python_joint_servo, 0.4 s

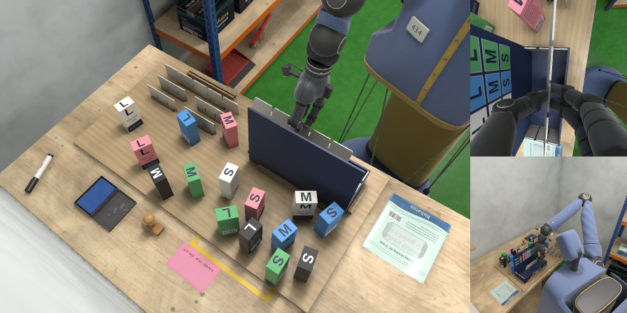R joints 134 28 -116 138 -60 13 1, 543 -71 1066, 18 3 -98, -95 -27 -19, 0, tips 0 -11 176, 15 9 178, -15 10 178. Torso joints 648. Base. Camera 1016 328 1916, -28 -43 -86, -80 60 -5
arm.servo_j([2.346, 0.488, -2.030, 2.410, -1.055, 0.220, 0.021])
arm.gripper.move(0.000)
arm.move_thumb(0.000, -0.011, 0.176)
arm.move_index(0.015, 0.009, 0.178)
arm.move_middle(-0.015, 0.010, 0.178)
torso.move(0.648)
base.move(0.000, 0.000, 0.000)

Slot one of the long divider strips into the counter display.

arm.servo_j([2.291, 0.375, -2.008, 2.372, -1.035, 0.122, 0.099])
arm.move_thumb(0.000, 0.002, 0.170)
arm.move_index(0.015, 0.000, 0.174)
arm.move_middle(-0.015, 0.000, 0.174)
torso.move(0.647)
